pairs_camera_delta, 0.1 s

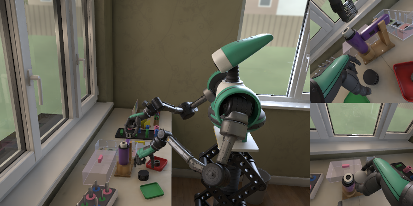R -137 165 1333, -31 94 -12, -83 -21 51, 24, tips 14 20 124, 15 73 125, 6 46 63, -10 43 55, -22 42 51. L -60 338 1296, -4 95 32, 100 5 -2, 55, tips 15 1 125, 15 -94 125, 6 -43 74, -10 -40 66, -21 -39 60. Base. Camera 1563, 4 -95 -32

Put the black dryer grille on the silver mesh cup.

R: position x=-8 y=+0 z=-12 rotation rx=+0.3 ry=-1.1 rz=+0.1 grip=-15 thumb thumb_x=+1 thumb_y=+20 thumb_z=-5 index index_x=+2 index_y=-20 index_z=-5 middle middle_x=+0 middle_y=+0 middle_z=+0 ring ring_x=+0 ring_y=+0 ring_z=+0 little little_x=+0 little_y=+0 little_z=+0 | L: position x=+0 y=+0 z=+0 rotation rx=+0.1 ry=+0.0 rz=+0.0 grip=+1 thumb thumb_x=+0 thumb_y=+0 thumb_z=+0 index index_x=+0 index_y=+0 index_z=+0 middle middle_x=+0 middle_y=+0 middle_z=+0 ring ring_x=+0 ring_y=+0 ring_z=+0 little little_x=+0 little_y=+0 little_z=-1 | base forward=+0 left=+0 turn_left=+0.0
